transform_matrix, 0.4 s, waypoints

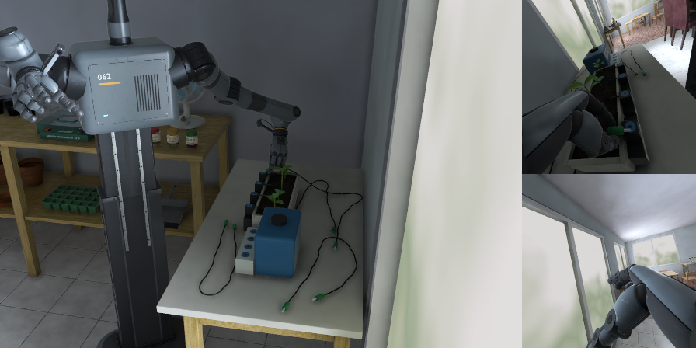R 504 -207 672, 72 50 -47, 69 -58 44, 96, tips 17 -13 122, 29 106 123, 6 107 125, -18 107 121. L -153 590 112, -5 -21 -98, -97 24 0, 5, tips 17 -31 123, 25 -61 125, 6 -44 75, -13 -40 67. Base. Camera 1576 -243 997, -82 37 -43, 41 91 1
right matrix: 0.052 0.690 0.722 0.504 0.642 -0.577 0.505 -0.207 0.765 0.437 -0.473 0.672; gripper: 0.096; thumb: 0.017 -0.013 0.122; index: 0.029 0.106 0.123; middle: 0.006 0.107 0.125; ring: -0.018 0.107 0.121
left matrix: -0.231 -0.972 -0.047 -0.153 -0.950 0.236 -0.207 0.590 0.212 -0.003 -0.977 0.112; gripper: 0.005; thumb: 0.017 -0.031 0.123; index: 0.025 -0.061 0.125; middle: 0.006 -0.044 0.075; ring: -0.013 -0.040 0.067
base: 0.000 0.000 0.000

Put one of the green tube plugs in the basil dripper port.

right matrix: 0.053 0.690 0.722 0.505 0.642 -0.577 0.505 -0.207 0.765 0.437 -0.473 0.672
left gripper: 0.000; thumb: 0.018 -0.038 0.122; index: 0.024 -0.052 0.123; middle: 0.006 -0.044 0.074; ring: -0.013 -0.040 0.065
